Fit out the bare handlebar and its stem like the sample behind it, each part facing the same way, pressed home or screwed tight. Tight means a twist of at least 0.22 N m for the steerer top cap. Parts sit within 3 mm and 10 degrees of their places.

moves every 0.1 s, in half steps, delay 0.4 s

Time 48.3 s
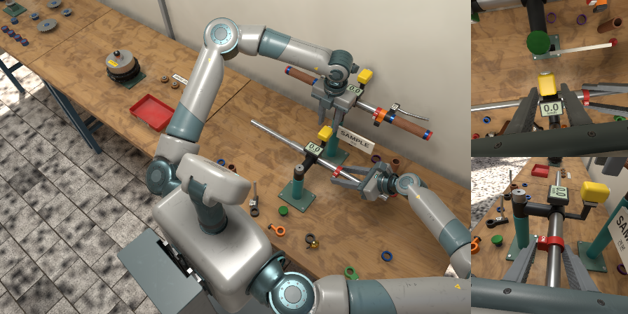C555 R562779422436554555565500576050e615721305 L555749452500600501577500436044e472668474

R501498494
R503498495
hold
hold
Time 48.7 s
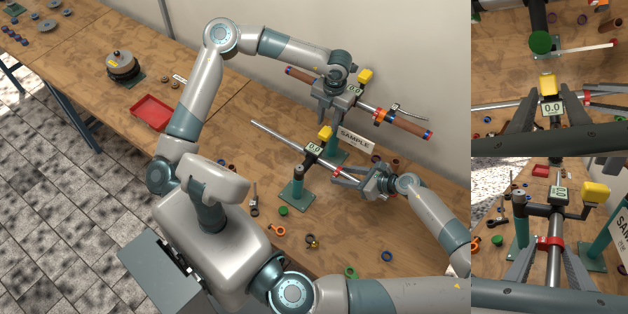C555 R562779422436554554565500576050e615722304 L554749453500600500577500436044e471668474

hold
hold
hold
R503498495502502501510
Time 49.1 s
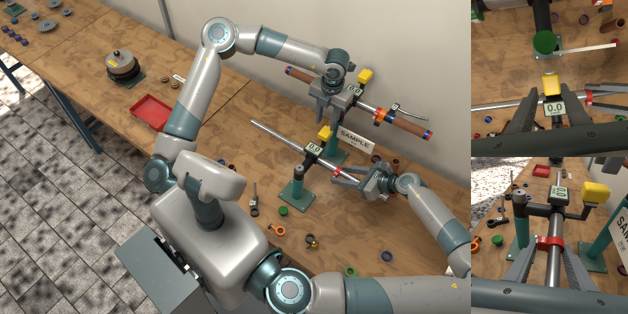C555 R562779422435554554564500577050e615723303 L554749453500600500577500436044e472668474

R504498493502502501509
hold
R499496497
R505490494
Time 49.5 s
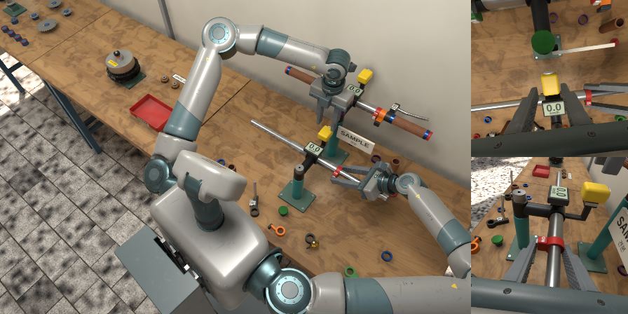C555 R562779422435554554564500577050e615723303 L554749453500600500577500436044e472668474

R521478482e499492481 Le504504500
R535466467e497486467
R545458458
R529450450499494497497
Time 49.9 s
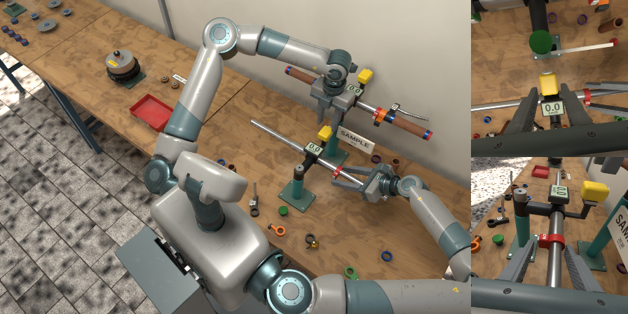C555 R563779421436553555565500576059e615723301 L555749452500600500577500436044e473668474

R494446443500486491500
R447456441498476486500
R405480444499468481500e498466504
R383510448498462478500e501470528
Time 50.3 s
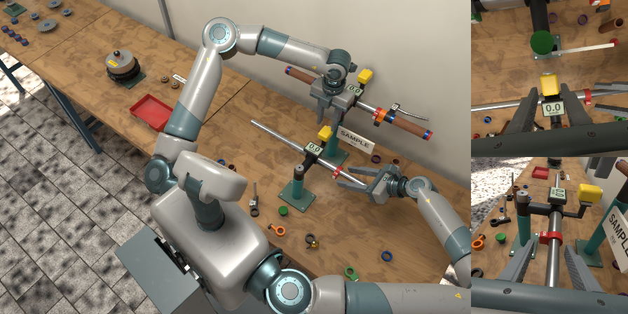C555 R569773416436553555565500576059e615720294 L555749453500600500577500436044e472668474

R375536450497458480500e505482547
R377554454496456482500e506492566
R382566454494456486500e506500580
R386574454495458488500
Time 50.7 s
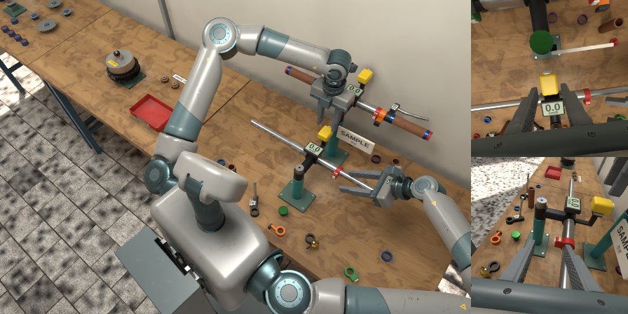C555 R560768406433559546554495584056e614715292 L555749453500600500577500436044e472668474

R390580456494460490500
R398586458492462494500
R405588462491466495500
R417584465492472498500e492536593
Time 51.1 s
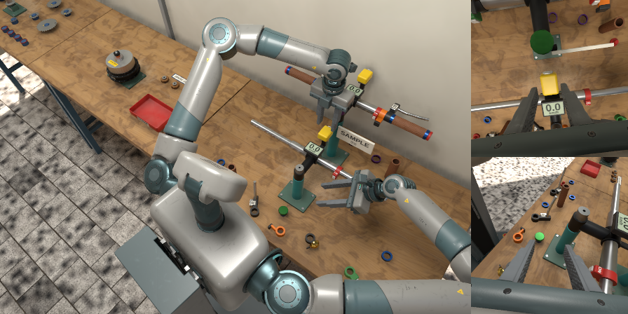C555 R540777398431567527530493595056e615714303 L555749453500600500577500436044e472668473

R432576471492478498500e491536579 Le504504500
R449562478494484499500e492534563
R463548485496488498500
R478532491498492499500
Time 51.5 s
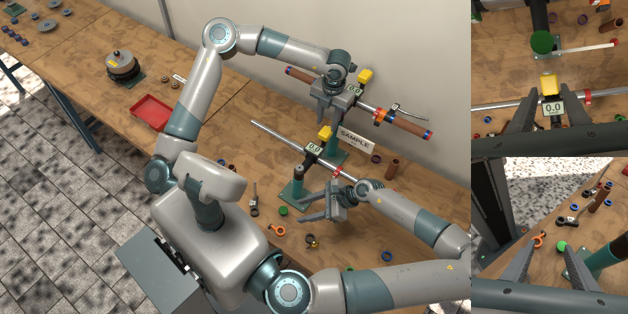C555 R523792391429570509508496600056e614719319 L555749453500600500577500436044e472668473

hold
R495506497
hold
hold
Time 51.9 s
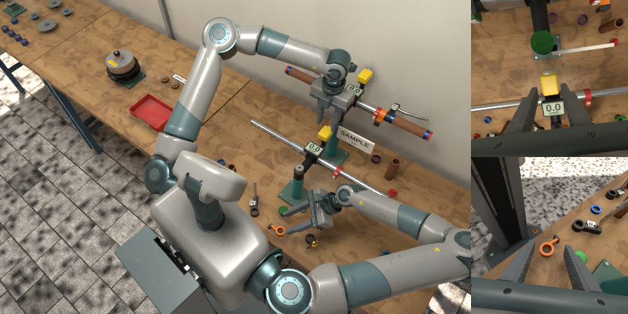C555 R514803387429571499499500600056e613724328 L555749453500600500577500436044e472668473

R489522499
R480544499
R476554499
R478548500
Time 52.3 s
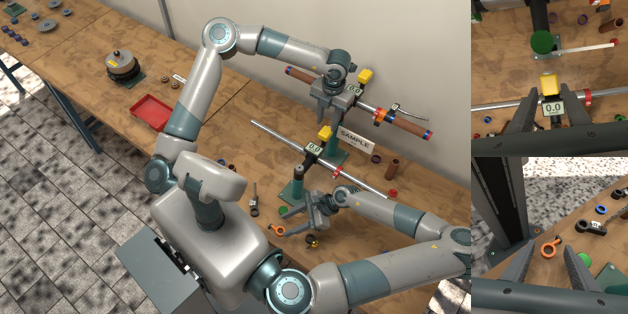C555 R513804387429571498497500600056e613725329 L555749453500600500577500436044e472668473

R482538500
R485528499
hold
R496506500
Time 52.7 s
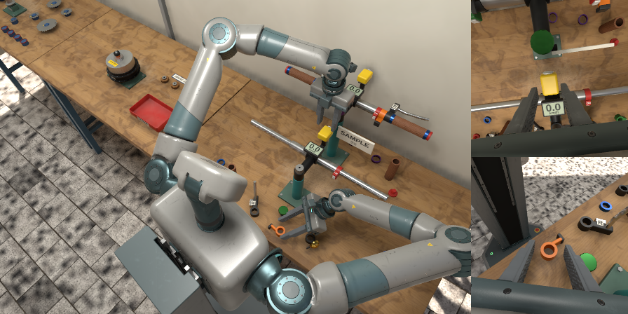C555 R510812387429571498497500600056e612730332 L555749453500600500577500436044e472668473

hold
R498500499500500500460
R498498499500500500460
R498498499500500500460
